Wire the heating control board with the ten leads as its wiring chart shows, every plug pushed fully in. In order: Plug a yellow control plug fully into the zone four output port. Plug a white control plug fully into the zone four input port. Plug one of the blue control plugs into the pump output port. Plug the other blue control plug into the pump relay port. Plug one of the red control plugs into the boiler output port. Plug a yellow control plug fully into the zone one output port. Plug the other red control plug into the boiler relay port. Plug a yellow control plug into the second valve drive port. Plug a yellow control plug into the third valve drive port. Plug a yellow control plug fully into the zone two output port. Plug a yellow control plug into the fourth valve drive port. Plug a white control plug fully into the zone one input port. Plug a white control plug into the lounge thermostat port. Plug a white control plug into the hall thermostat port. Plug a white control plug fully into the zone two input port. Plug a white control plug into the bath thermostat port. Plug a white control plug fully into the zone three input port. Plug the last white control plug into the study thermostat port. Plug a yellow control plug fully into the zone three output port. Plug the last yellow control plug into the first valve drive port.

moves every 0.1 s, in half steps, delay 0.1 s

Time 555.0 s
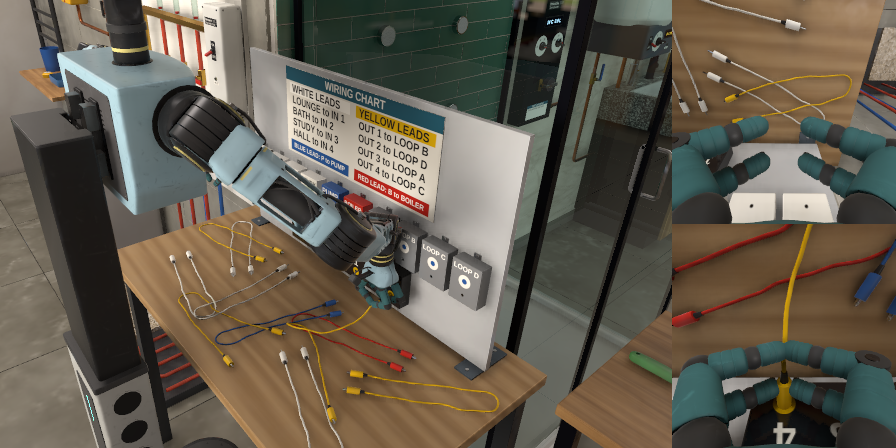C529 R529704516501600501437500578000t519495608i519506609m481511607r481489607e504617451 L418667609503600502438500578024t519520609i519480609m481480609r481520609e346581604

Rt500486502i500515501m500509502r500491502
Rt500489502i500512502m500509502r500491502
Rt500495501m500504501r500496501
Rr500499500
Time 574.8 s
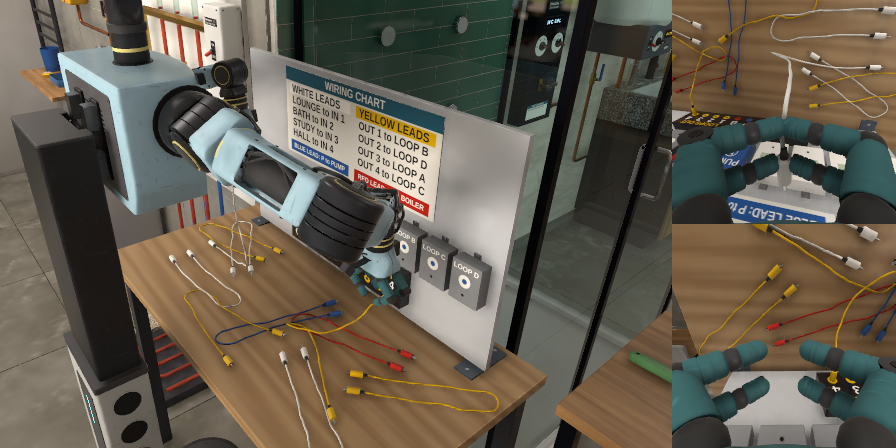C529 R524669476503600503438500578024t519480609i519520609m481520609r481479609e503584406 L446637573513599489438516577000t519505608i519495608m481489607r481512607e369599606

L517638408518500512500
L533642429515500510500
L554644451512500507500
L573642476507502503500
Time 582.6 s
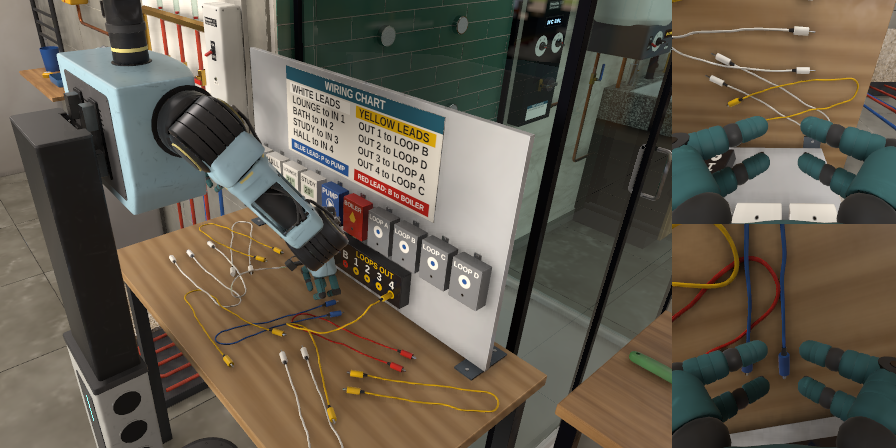C529 R493710534498600499459501591024t519480609i519520609m481520609r481479609e493626464 L419670607503600502438501578024t519520609i519480609m481480609r481520609e347586603

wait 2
R500500497
hold
L500498497
hold
R501500496 L501498496
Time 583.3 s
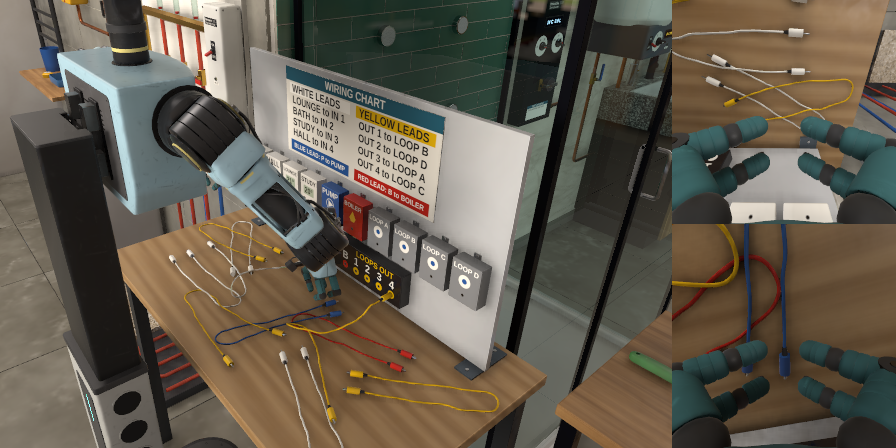C529 R493711534498600499459500591024t519480609i519520609m481520609r481479609e493626463 L417669608503600502437500578024t519520609i519480609m481480609r481520609e345584602

L502498494
hold
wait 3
R501508498
R501518498
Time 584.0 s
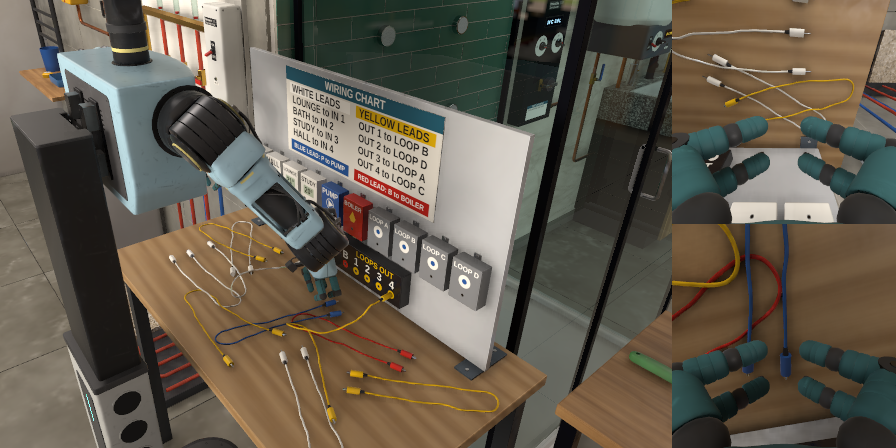C529 R493711533498600499459500591024t519480609i519520609m481520609r481479609e493626463 L418669607503600502437500578024t519520609i519480609m481480609r481520609e345585602

R501534498
R498546499
R498550499
R498546499
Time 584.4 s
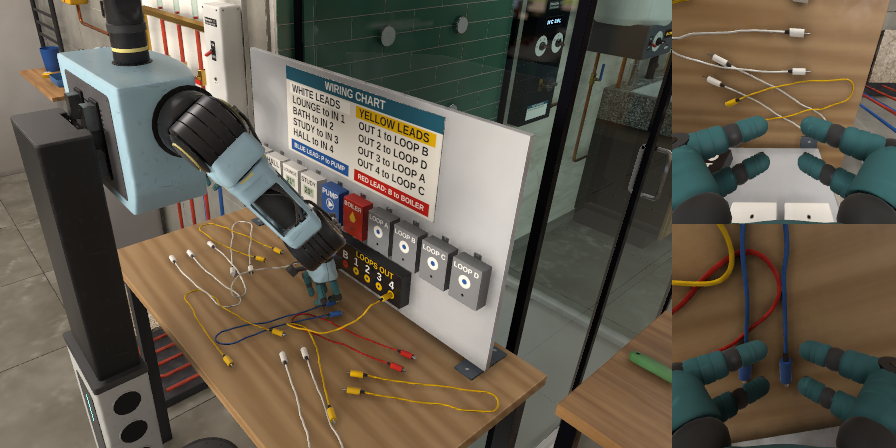C529 R494715534498600499459500591024t519480609i519520609m481520609r481479609e491627465 L418669607503600502437500578024t519520609i519480609m481480609r481520609e345585602

R500534497
R500524497
hold
hold
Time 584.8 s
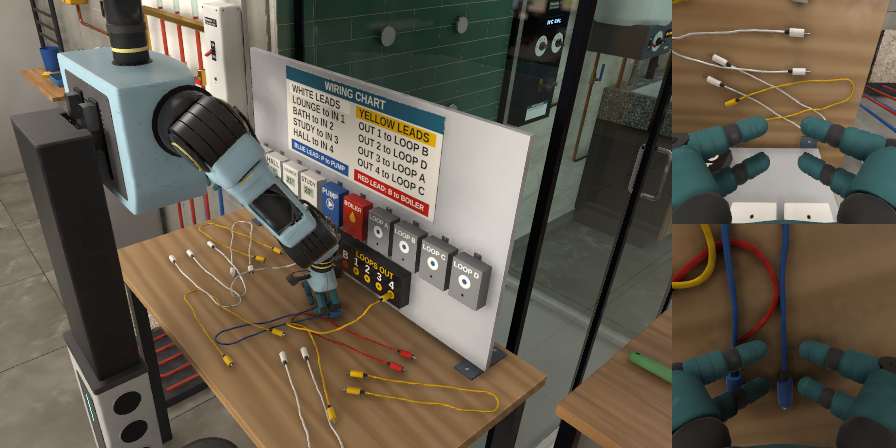C529 R493722534498600499459500591024t519480609i519520609m481520609r481479609e488628468 L418669607503600502437500578024t519520609i519480609m481480609r481520609e345585602

hold
Rm500501501
Rr500500501
hold
Rt500505500i500495501m500496501r500505501
Ri500495500
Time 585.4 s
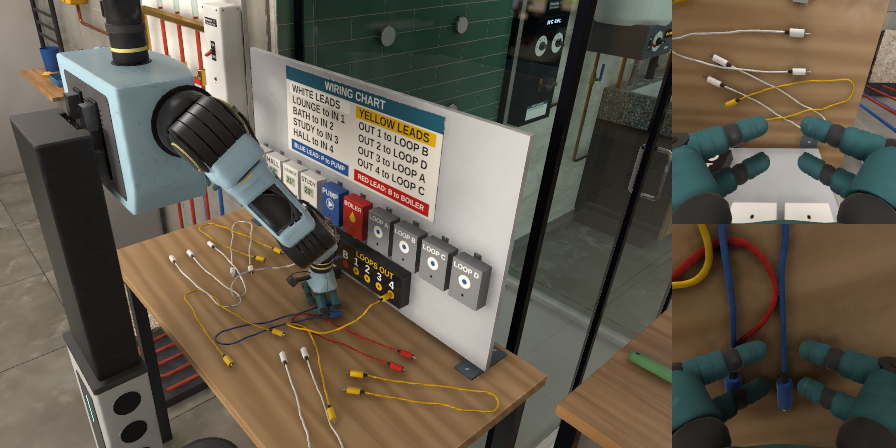C529 R493722534499600499459500591024t519480609i519520609m481520608r481480609e488628468 L418669607503600502437500578024t519520609i519480609m481480609r481520609e346585602

Rt500505500i500495500m500496500
Rt500505500i500495500m500496500r500504500
Rt500505500i500495500m500496500r500504500
Rt500505500i500495500m500496501r500504501
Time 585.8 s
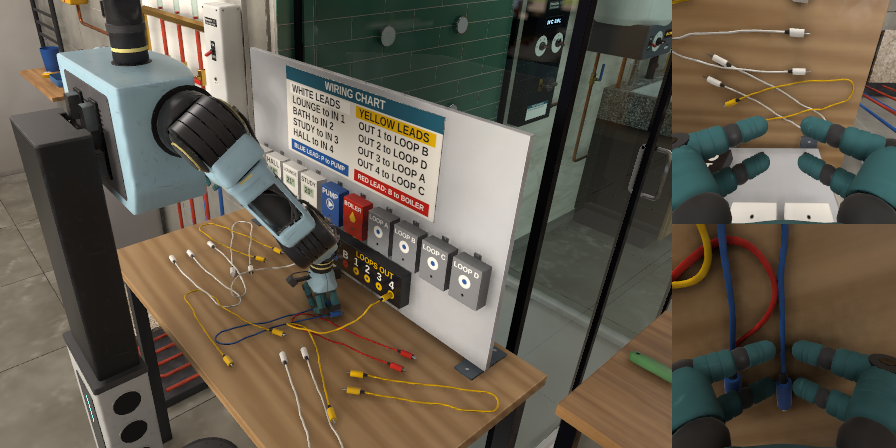C529 R493722534499600499459500591010t519487609i519513609m481515608r481486608e488628468 L418669607503600502437500578024t519520609i519480609m481480609r481520609e346585602

Rt500505500i500495500m500501501r500499501
Rt500505501i500495501
Rt500505500i500495500
Rt500505500i500495500
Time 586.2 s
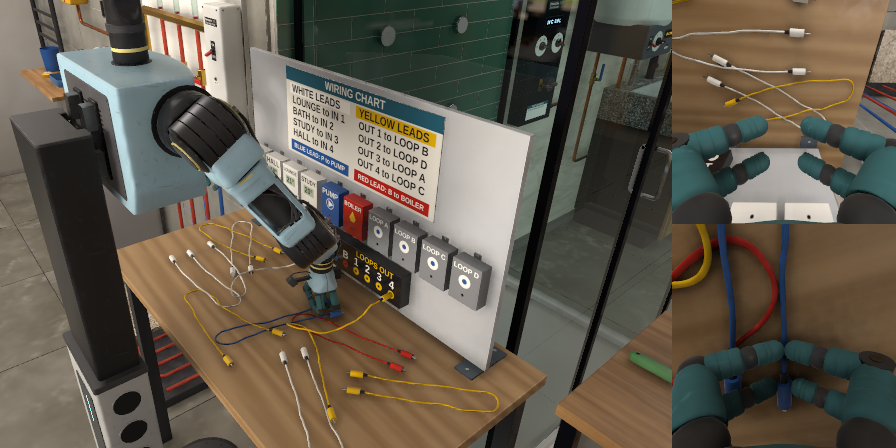C529 R493722534499600499459500591000t519493609i519508609m481514608r481486608e488628468 L418669607503600502437500578024t519520609i519480609m481480609r481520609e346585602

Rt500505500i500495500
Rt500503498i500495497m500496498r500504498
Rt500508492i500487489m500487491r500513491
Rt500513487i500481481m500481484r500519484
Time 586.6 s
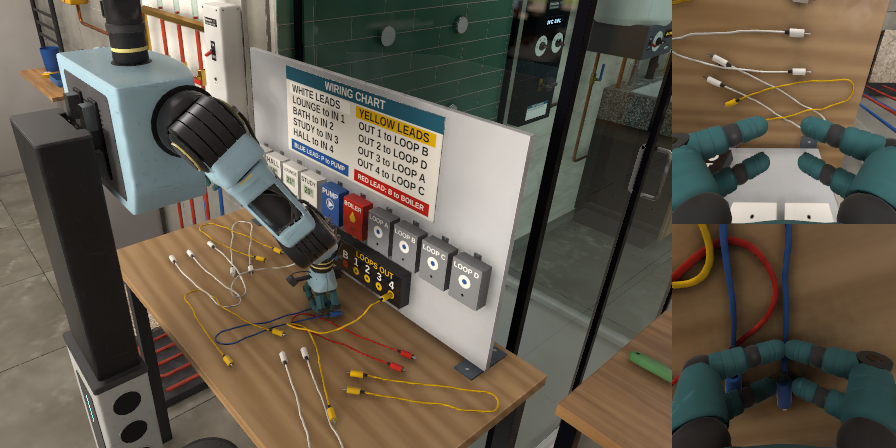C529 R493722534498600499459500591000t519494610i519508610m481513608r481487608e488628468 L418669607503600502437500578024t519520609i519480609m481480609r481520609e346585602

Rt500513487i500480480m500481484r500519484
Ri500481482r500518485
hold
Rt500512489
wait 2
R501490496501500498500
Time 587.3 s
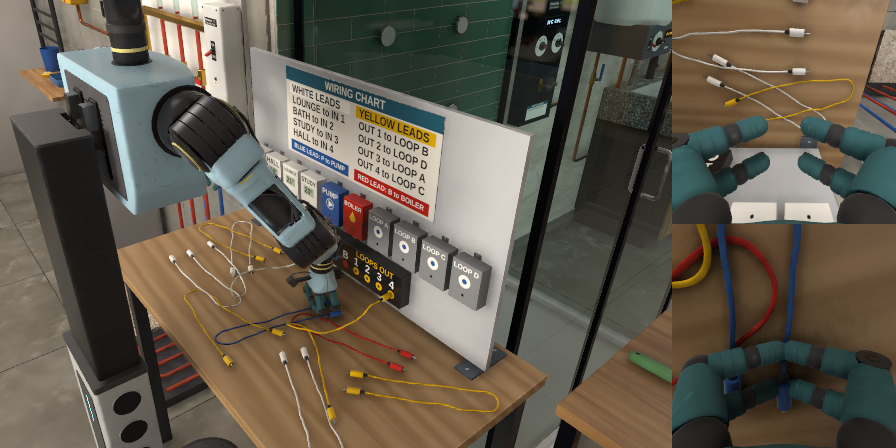C529 R493722534499600499459500591000t519495608i519506608m481511607r481489607e488628468 L418669607503600502437500578024t519520609i519480609m481480609r481520609e346585602

R500476497502498497500
R498446503503496493500
R492420514503492493500m500483485e532482479
R478404541502482494500
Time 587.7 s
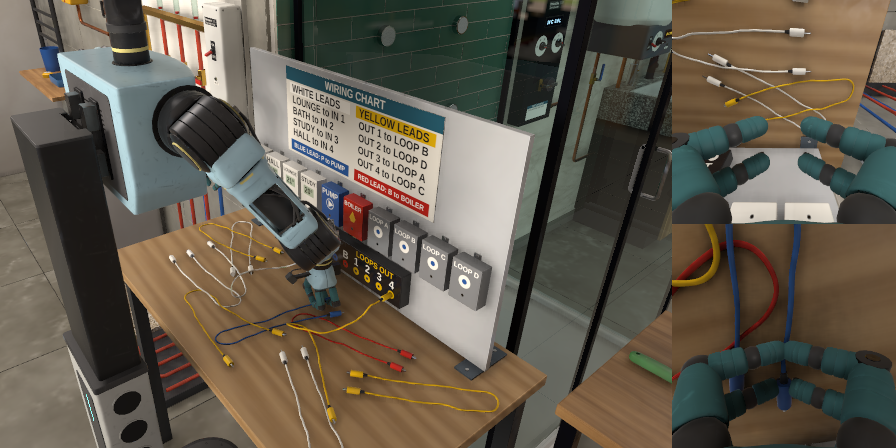C529 R493717534501600500458500591000t519495608i519506608m481511607r481489607e489628466 L418669607503600502437500578024t519520609i519480609m481480609r481520609e346585602

R464404571502470497500
R458430592500462500500
R463460594499464502500
R487490577499474502500
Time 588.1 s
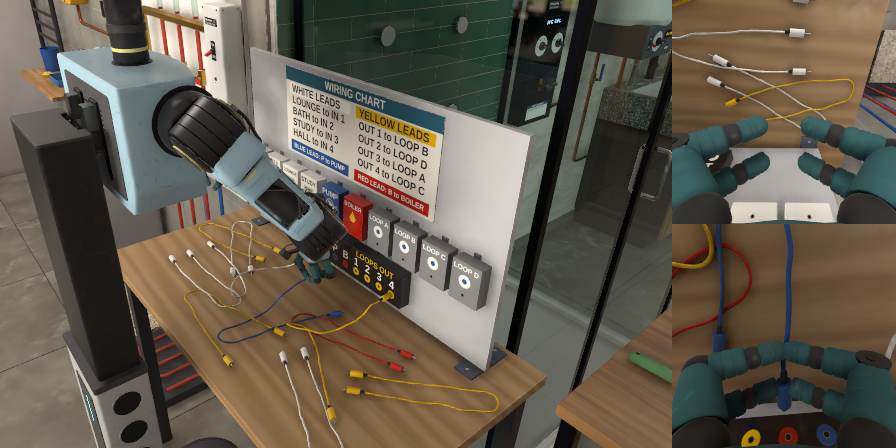C529 R488704545502600502445500583000t519495608i519506608m481511607r481489607e492625470 L418669607503600502437500578024t519520609i519480609m481480609r481520609e346585602

R511506557
R524510534
R522508520502498501500
R514502508
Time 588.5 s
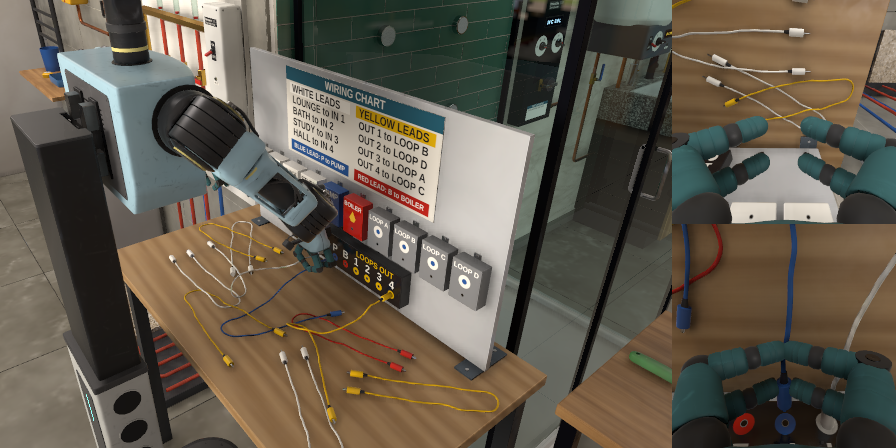C529 R489705555501600501438500578000t519495608i519506608m481511607r481489607e488622482 L418669607503600502437500578024t519520609i519480609m481480609r481520609e346585602

R506500502500500500500
hold
hold
hold
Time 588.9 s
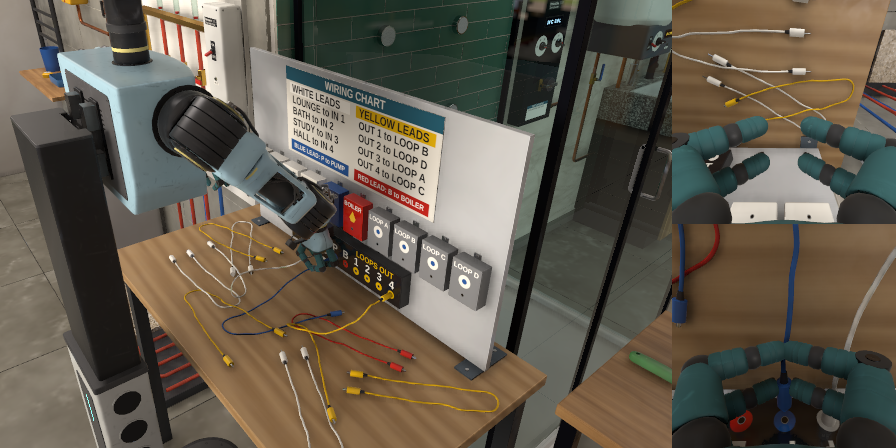C529 R490705556501600501438500578000t519495608i519506608m481511607r481489607e487621484 L418669607503600502437500578024t519520609i519480609m481480609r481520609e346585602

hold
R498500496
R495500493
R492502491
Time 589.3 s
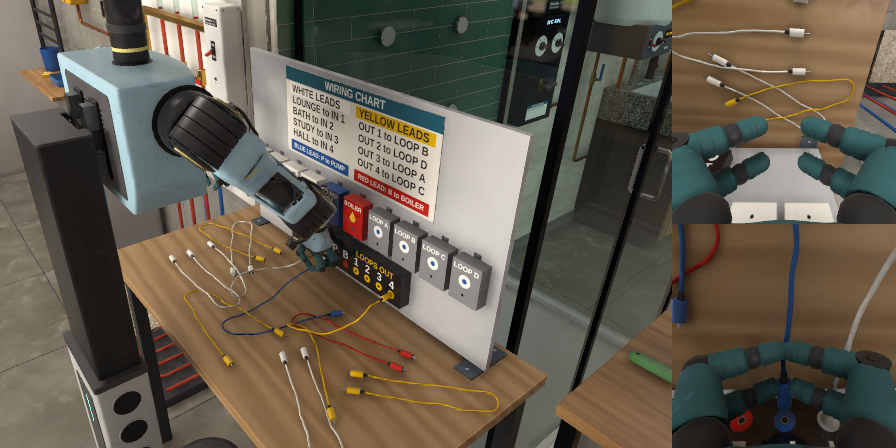C529 R490705556501600501438500578000t519495608i519506608m481511607r481489607e487621484 L418669607503600502437500578024t519520609i519480609m481480609r481520609e346585602

R492502491
hold
hold
hold
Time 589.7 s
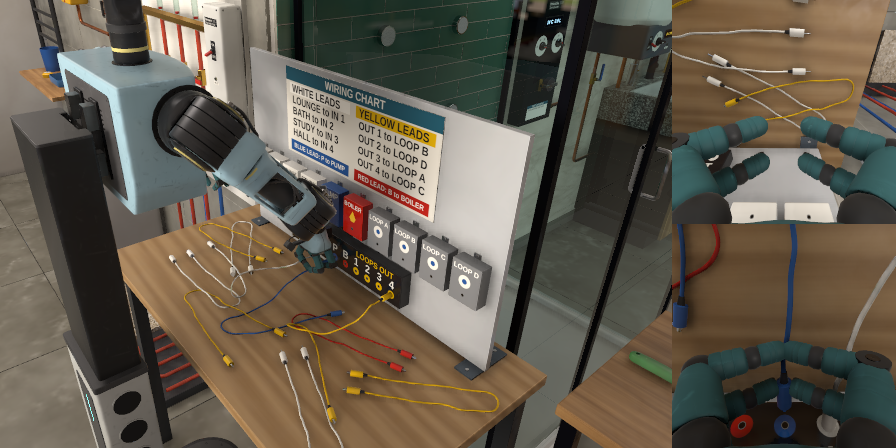C529 R489706555501600501438500578000t519495608i519506608m481511607r481489607e487622483 L418669607503600502437500578024t519520609i519480609m481480609r481520609e346585602

hold
R503494500
R506492502500502503500
R511490506
R514494508
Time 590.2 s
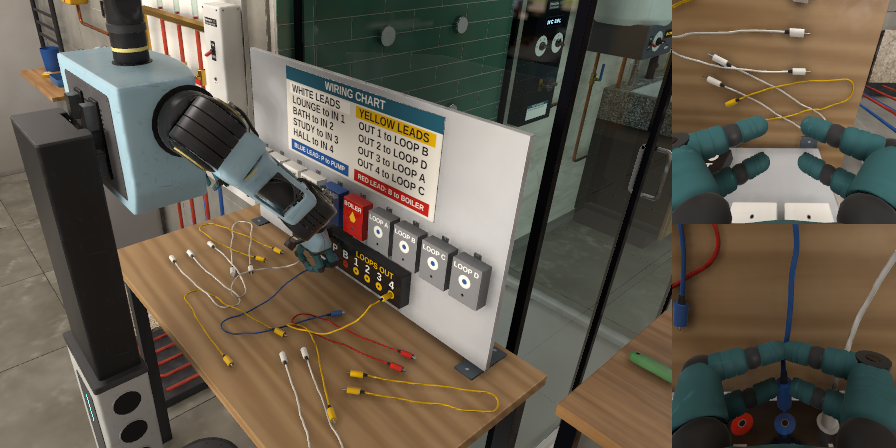C529 R490705555501600501438500578000t519495608i519506608m481511607r481489607e487622483 L418669607503600502437500578024t519520609i519480609m481480609r481520609e346585602

R515496510500500500500
R515498510
R512498507
R509498507
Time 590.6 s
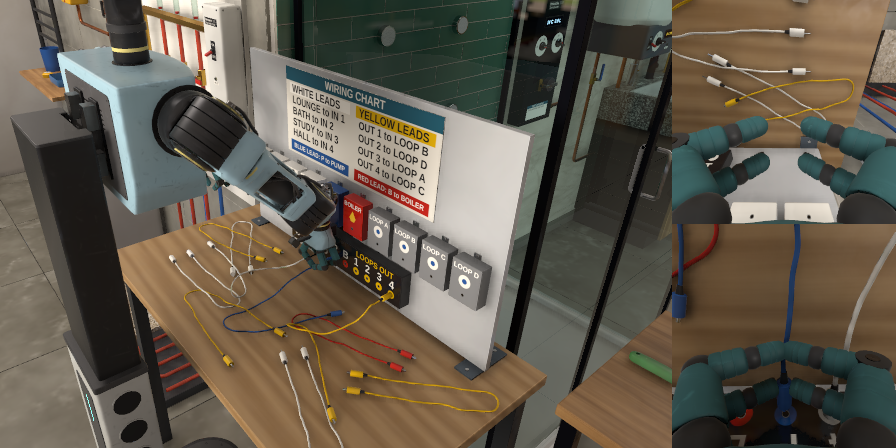C529 R492705557500600501438500579000t519495608i519506608m481511607r481489607e487620485 L418669607503600502437500578024t519520609i519480609m481480609r481520609e346585602

R512498507
R514496508
R515496510
R517496511
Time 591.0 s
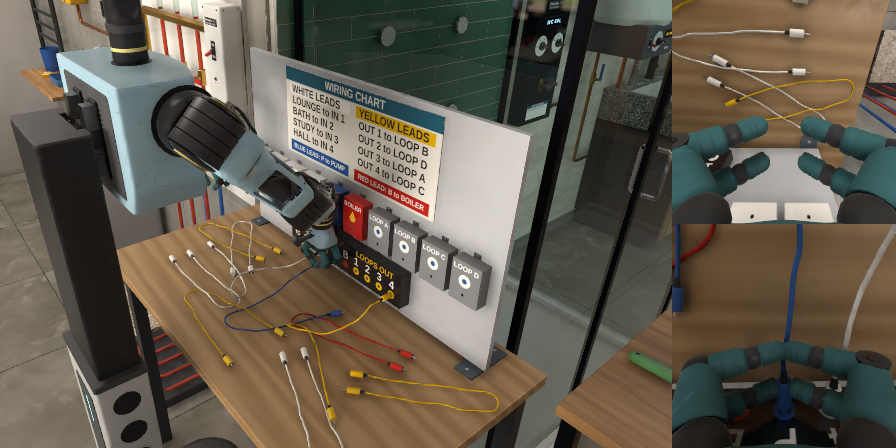C529 R493704558500600501438500579000t519495608i519506608m481511607r481489607e486619488 L417669607503600502437500578024t519520609i519480609m481480609r481520609e346585602

R515498510
hold
R504500501
R496498492
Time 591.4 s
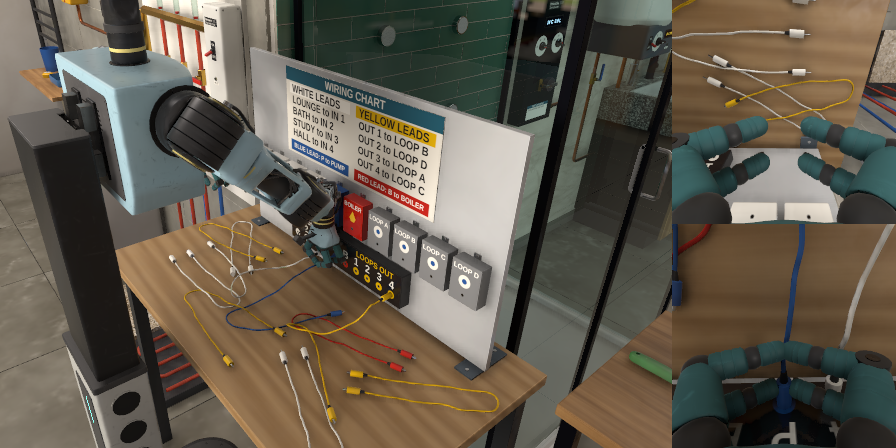C529 R495704559500600501438500579000t519495608i519506608m481511607r481489607e485618490 L417669607503600502437500578024t519520609i519480609m481480609r481520609e346585602

hold
R495498493
hold
hold
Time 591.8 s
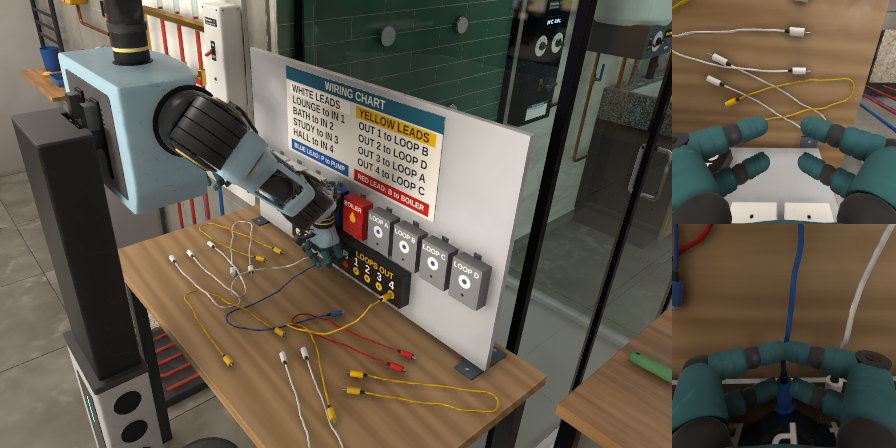C529 R495704559500600501438500579000t519495608i519506608m481511607r481489607e486619488 L418669608503600502437500578024t519520609i519480609m481480609r481520609e346585602

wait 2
Rt500510490i500484485m500485487r500516487
Rt500501496i500495493m500493494r500507494
Rt500489500i500509499m500504500r500496500
Rt500488501i500514501m500509502r500492502
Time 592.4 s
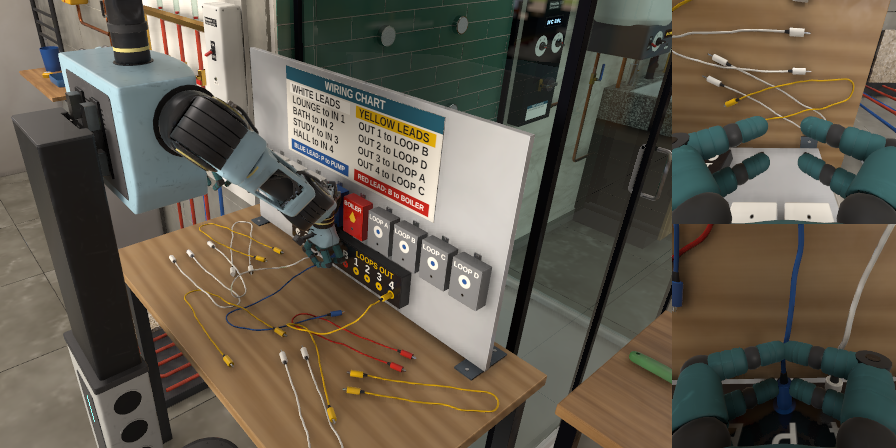C529 R495704559500600501438500579000t519494608i519506608m481511607r481488607e486619488 L418669607503600502437500578024t519520609i519480609m481480609r481520609e345584602

Rt500486502i500515502m500509502r500491502
Rt500493501i500509502
Ri500503501m500503501r500497501
Rm500501500
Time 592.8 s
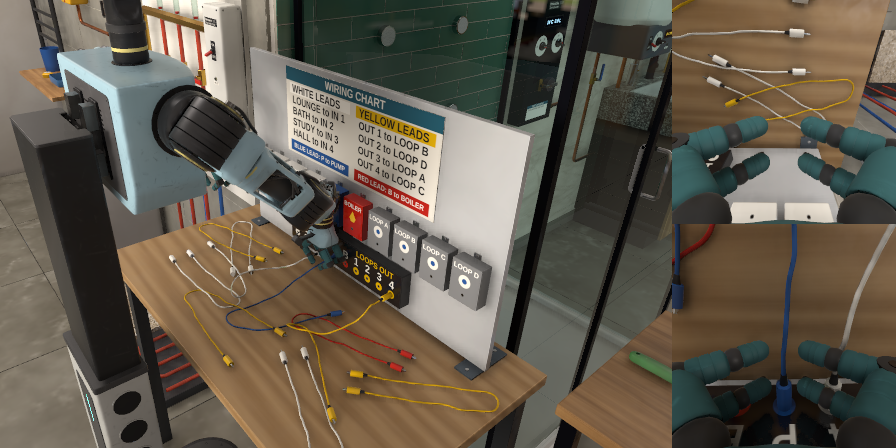C529 R494704559500600501438500579024t519480609i519520609m481520609r481480609e486619488 L417669607503600502437500578024t519520609i519480609m481480609r481520609e345584602

Rm500499500
Rr500501500
R497494495
R493488492501500498500
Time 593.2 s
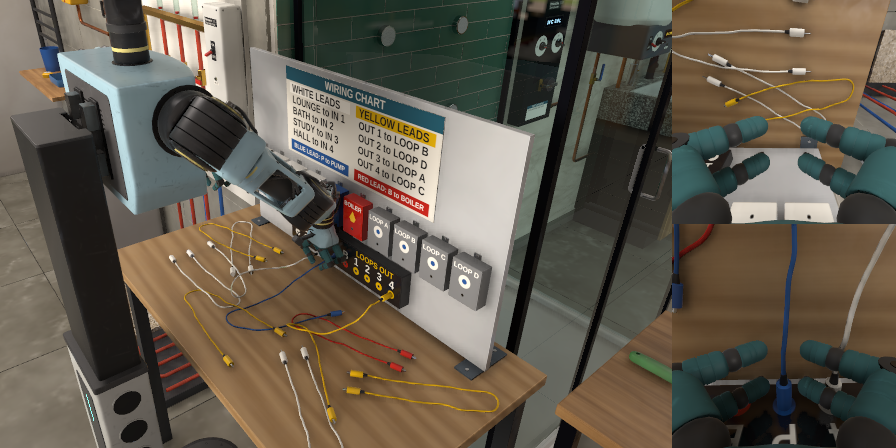C529 R494704559500600501438500579024t519480609i519520609m481520609r481480609e486619488 L418669607503600502437500578024t519520609i519480609m481480609r481520609e346585602

R487474482502500497500
R476456463504502495500
R476452427504512495500
R486462386501526498500e553516379
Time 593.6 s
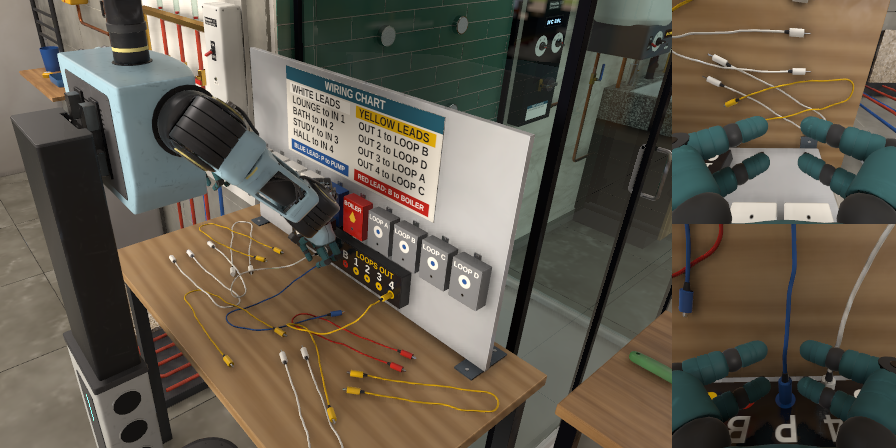C529 R492700556502600502439500579024t519480609i519520609m481520609r481480609e489620483 L418669608503600502437500578024t519520609i519480609m481480609r481520609e345585602

R507482354498542503500e549512362
R529502339495554509500
R537528355494554511500
R533562391495542509500
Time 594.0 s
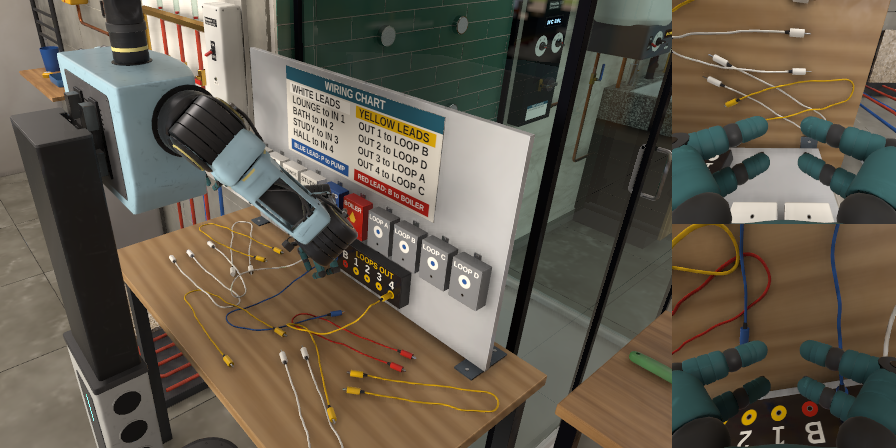C529 R493697535502600502457499590024t519480609i519520609m481520609r481480609e497623462 L418669607503600502437500578024t519520609i519480609m481480609r481520609e346584602

R522578433495528506500
R512572466
R504550485
hold
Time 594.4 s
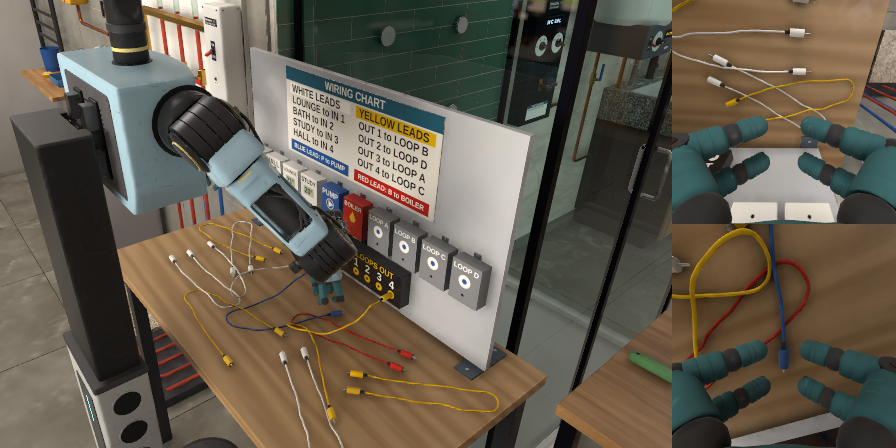C529 R497708524498600499472500596024t519480609i519520609m481520609r481480609e496625453 L418669607503600502437500578024t519520609i519480609m481480609r481520609e346584602

hold
hold
R500500497
hold
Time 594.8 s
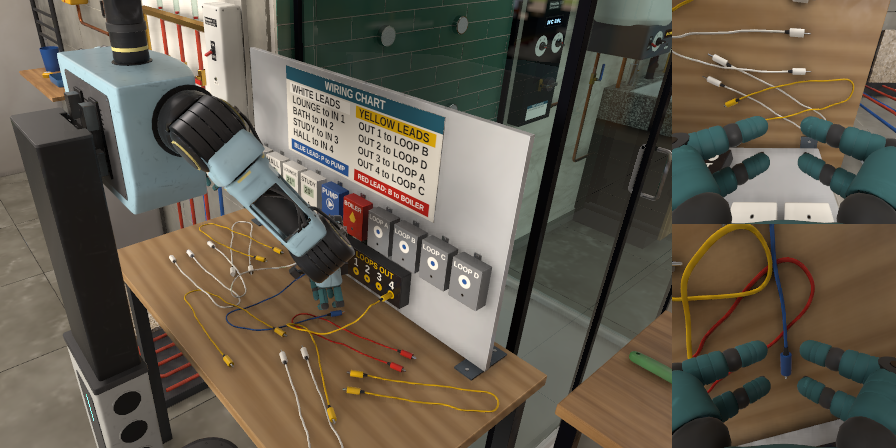C529 R497710524498600499472500596024t519480609i519520609m481520609r481480609e495625453 L418669607503600502437500578024t519520609i519480609m481480609r481520609e346584602

R498502499
R498508499499500504500
R498516499498500509500
R500532500497500513500
R500544500496500517500
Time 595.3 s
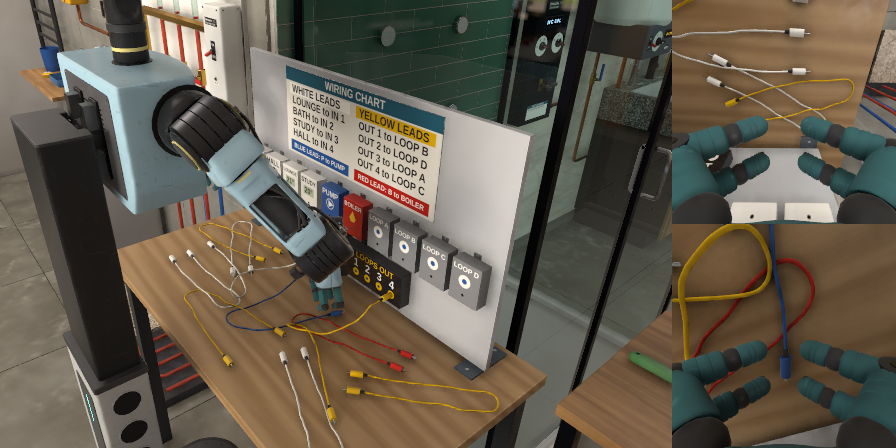C529 R497711524496600499472500596024t519480609i519520609m481520609r481480609e495626454 L418669607503600502437500578024t519520609i519480609m481480609r481520609e346584602

R500550500
R500546500498500509500
R498534499
R500522497
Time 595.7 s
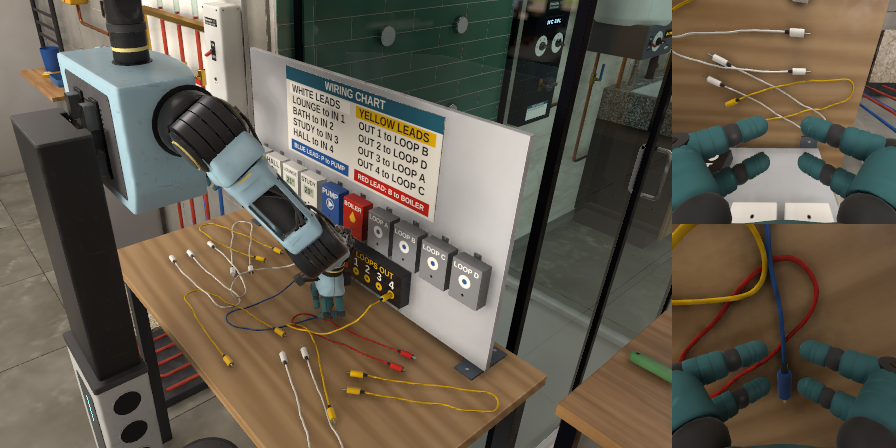C529 R497719524489599497472500596024t519480609i519520609m481520609r481480609e492627459 L418669607503600502437500578024t519520609i519480609m481480609r481520609e346584602

R500512497
hold
Rm500501501
Rm500501501r500499501
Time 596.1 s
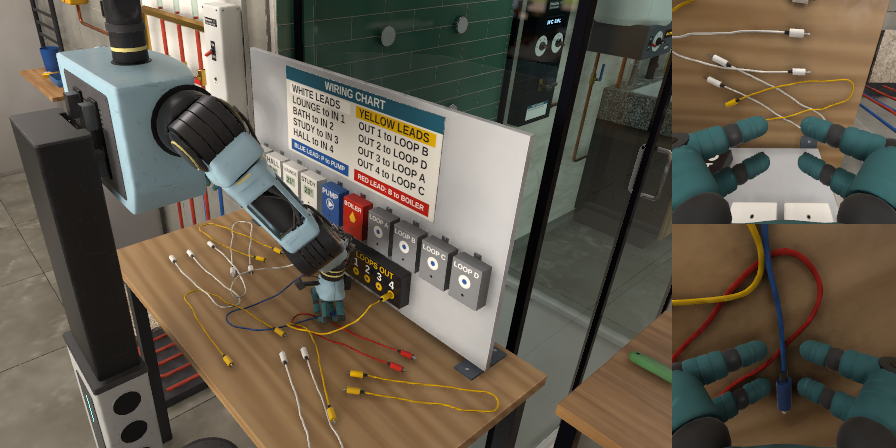C529 R497721524488599497473500596024t519480609i519520609m481519608r481481608e491627461 L417669607503600502437500578024t519520609i519480609m481480609r481520609e346584602

hold
hold
Rt500505500i500495500m500496501r500504501
hold
Rt500505500i500495500m500496501r500504501
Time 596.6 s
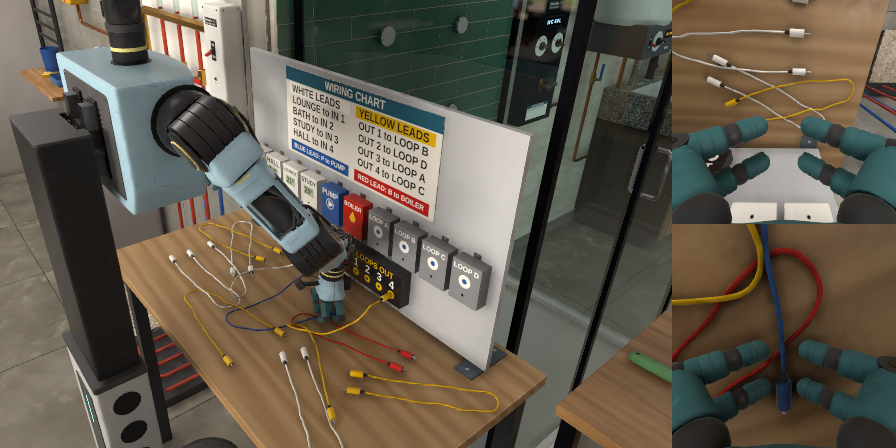C529 R497721524489599497473500596020t519482609i519518609m481518608r481482608e491628461 L418669607503600502437500578024t519520609i519480609m481480609r481520609e346585602

Rt500505500i500495500m500496501r500504501
Rt500505500i500495500m500496501r500504501
Rt500505500i500495500m500496501r500504501
Rt500505500i500495500m500502501r500498501
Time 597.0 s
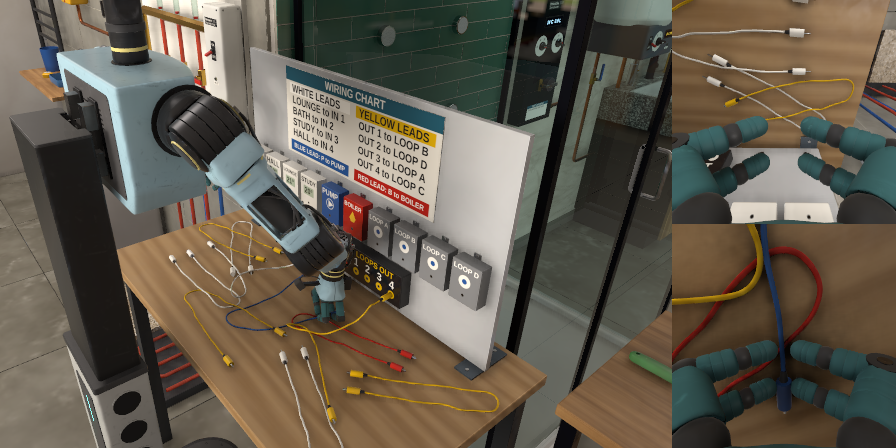C529 R497721524489599497472500596008t519488609i519512609m481513608r481486608e491628461 L418669607503600502437500578024t519520609i519480609m481480609r481520609e346585602

Rt500505500i500495500m500502501r500498501
Rt500505500i500495500
Rt500505500i500495500
Rt500505500i500495500
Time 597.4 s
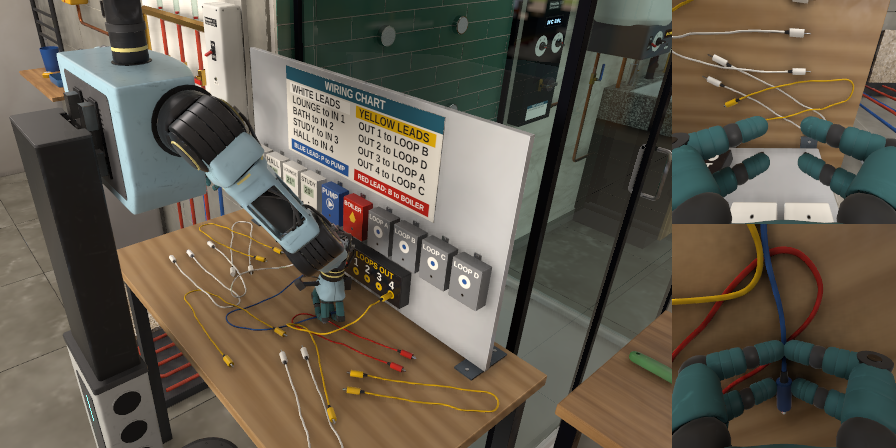C529 R497721524489599497472500596000t519494610i519507610m481514608r481486607e491628461 L418669607503600502437500578024t519520609i519480609m481480609r481520609e346585602

Rt500506499i500494499
Rt500502498i500498498m500500501r500499501
R498504496t500507494i500490492m500492496r500508496
Rt500512489i500483484m500484489r500516489
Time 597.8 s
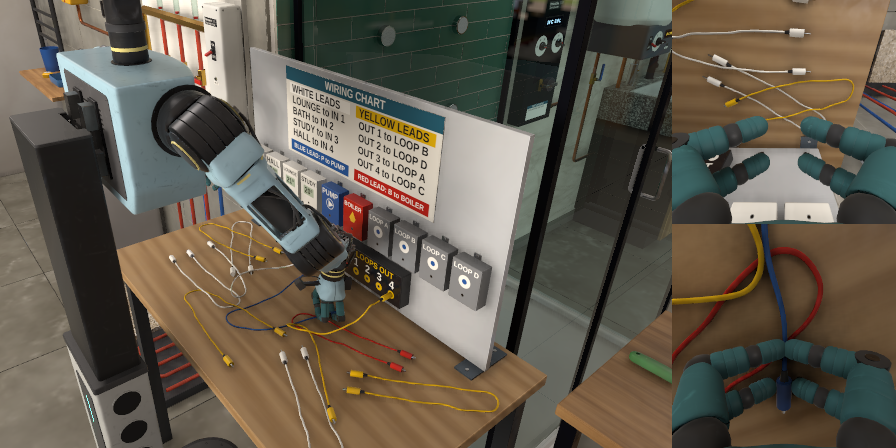C529 R497721524488599497472500596000t519495611i519507611m481514608r481486608e491628461 L418669607503600502437500578024t519520609i519480609m481480609r481520609e346585602

Rt500514486i500479479m500481484r500519484
hold
Rm500483485r500517485
Rr500517486
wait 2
R498494496
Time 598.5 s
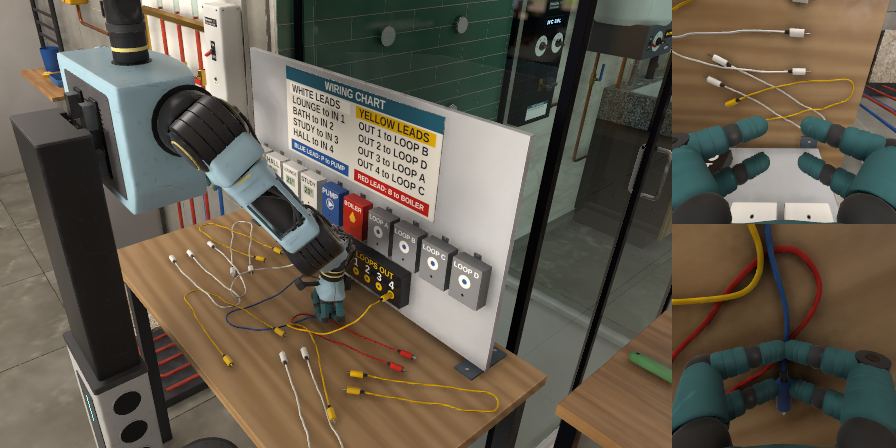C529 R497722524488599497472500596000t519496610i519507609m481511607r481489607e491628461 L418669607503600502437500578024t519520609i519480609m481480609r481520609e346584602

R498486496
R498466496
R500448497
R500436497
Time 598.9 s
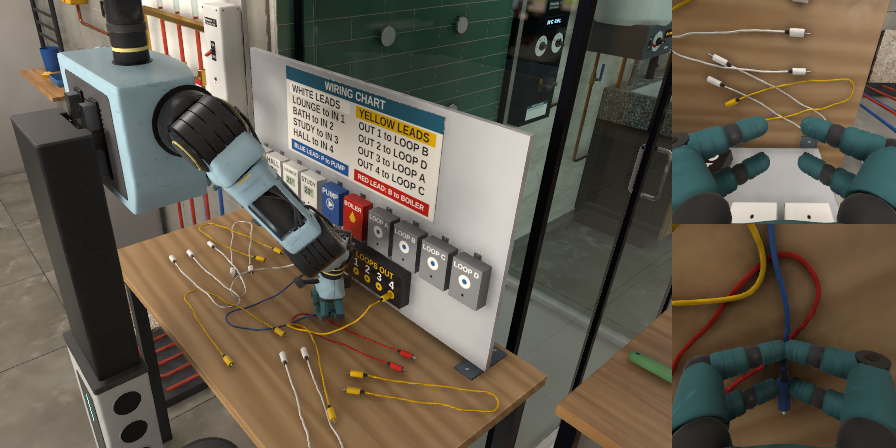C529 R496719524488599497472500596000t519496610i519507609m481511607r481489607e492627460 L418669607503600502437500578024t519520609i519480609m481480609r481520609e346584602

R500432497
R501442498
R501458498
R501476498
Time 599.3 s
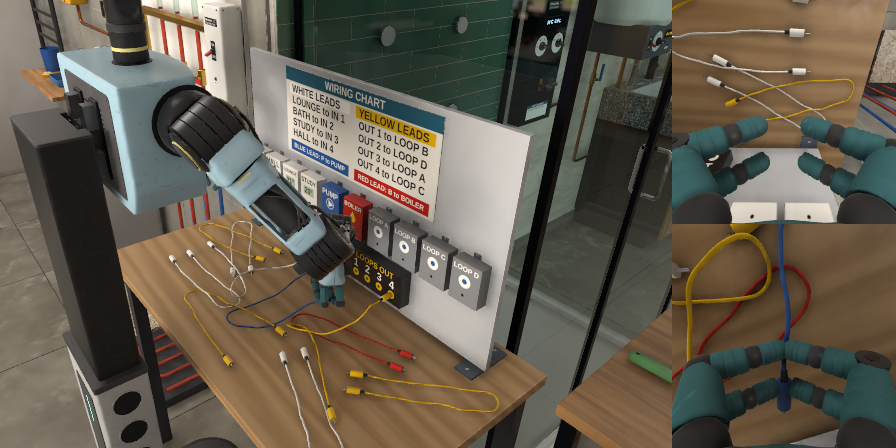C529 R496709524489599497472500596000t519496610i519507609m481511607r481489607e495625455 L418669607503600502437500578024t519520609i519480609m481480609r481520609e346584602

hold
hold
hold
hold
R496488502501498498500
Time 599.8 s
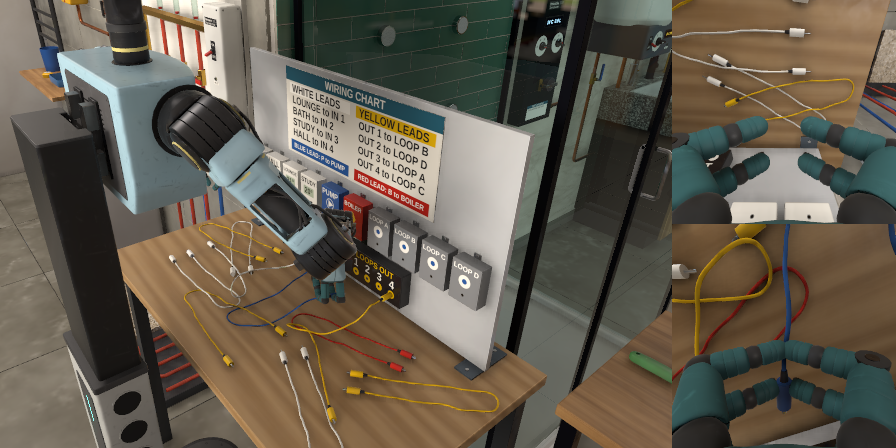C529 R497707524488599497472500596000t519496610i519506609m481511607r481489607e496625454 L418669607503600502437500578024t519520609i519480609m481480609r481520609e346584602

R495472509501496496500
R493444522503492490500e517486504
R490416535506488487500
R484388549505484484500
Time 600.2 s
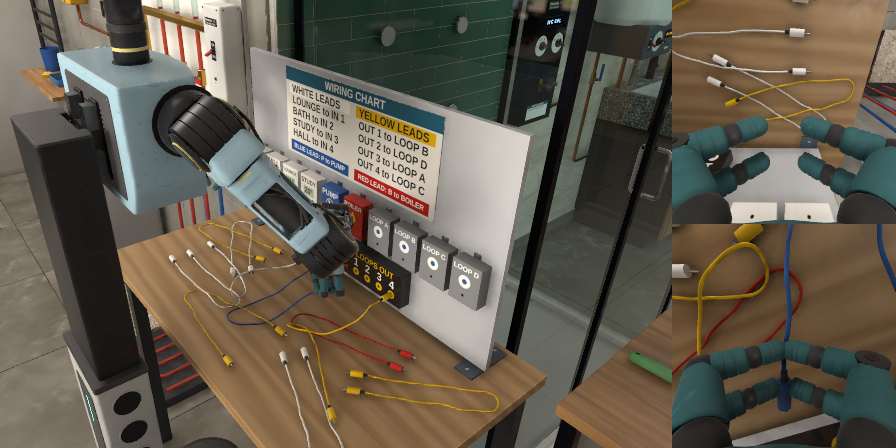C529 R496702526491600497470500595000t519496610i519506609m481511607r481489607e497624454 L418669607503600502437500578024t519520609i519480609m481480609r481520609e346584602

R477372564504478485500
R461376584500470490500
R446390603500462497500
R431414619498454503500
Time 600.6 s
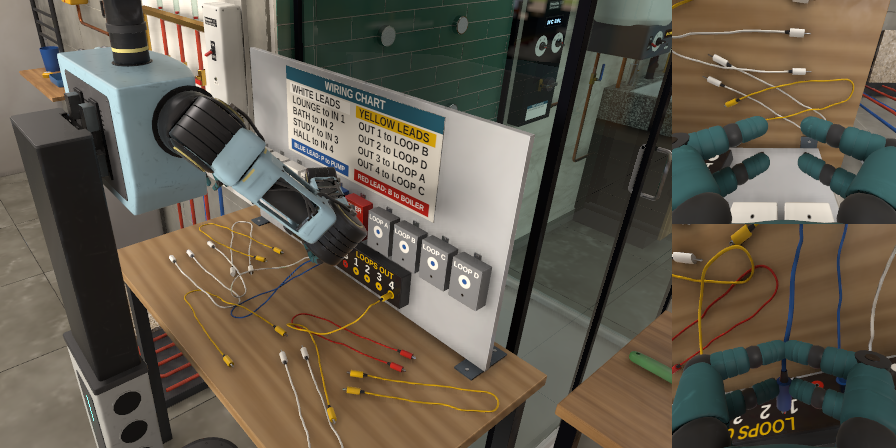C529 R492683537499600499458500591000t519496610i519506609m481511607r481489607e501620460 L418669607503600502437500578024t519520609i519480609m481480609r481520609e345585602

R428434622498452506500
R459462603497464507500
R495486573497480507500
R520500542495492509500
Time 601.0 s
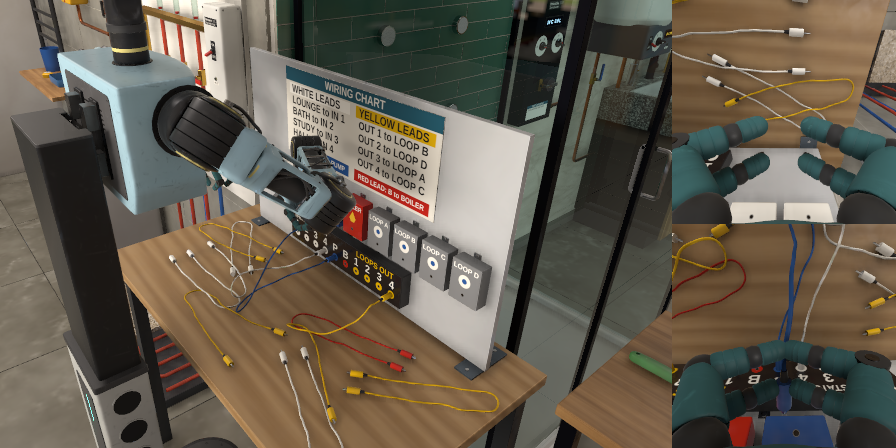C529 R483673556496600496438501579000t519496610i519506609m481511607r481489607e497616480 L418669608503600502437500578024t519520609i519480609m481480609r481520609e346585602

R527504521497498507500
R517502508498500506500
hold
hold
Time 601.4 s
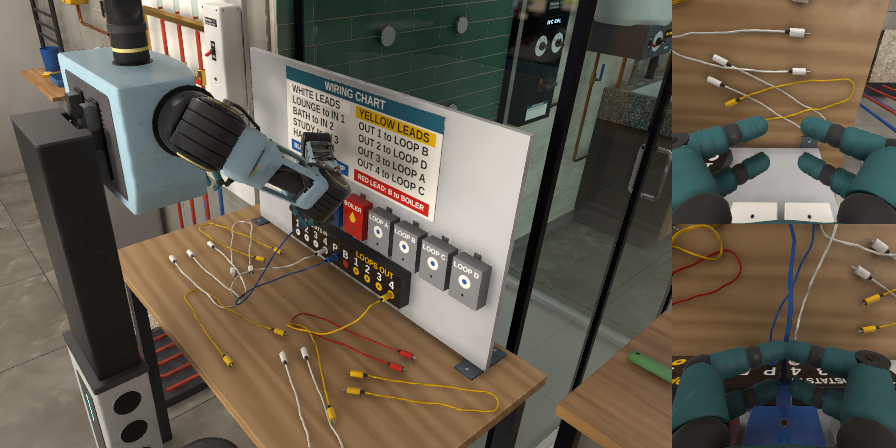C529 R486674560492599494437500577000t519496610i519506609m481511607r481489607e494613487 L418669607503600502437500578024t519520609i519480609m481480609r481520609e346585602

hold
R500500497
hold
hold
R506500499
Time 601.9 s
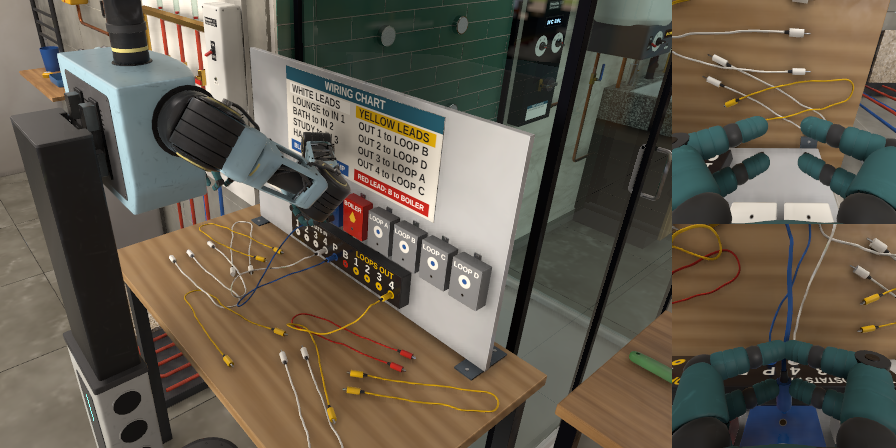C529 R486674560492599494437500578000t519496610i519506609m481511607r481489607e494613487 L418669607503600502437500578024t519520609i519480609m481480609r481520609e345585602

R510500500
R510500503
R510500503
R511500506
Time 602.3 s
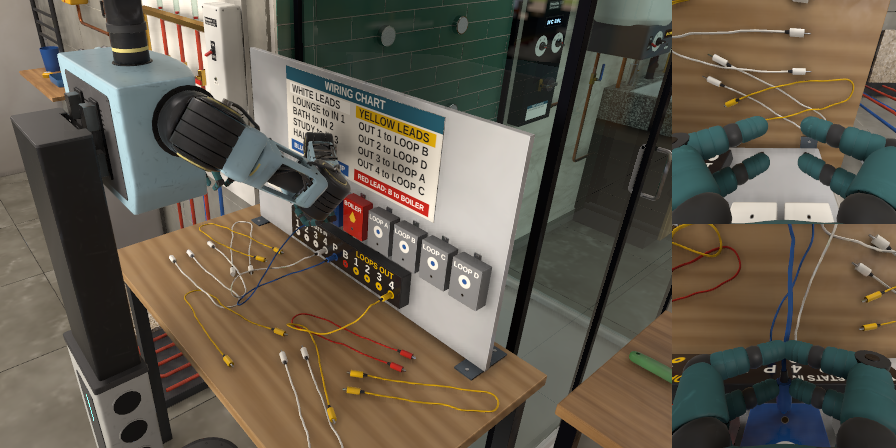C529 R487674561492599494437500578000t519496610i519506609m481511607r481489607e494613487 L418669607503600502437500578024t519520609i519480609m481480609r481520609e345585602

R511498506
R511498506
R511498506
R512498507
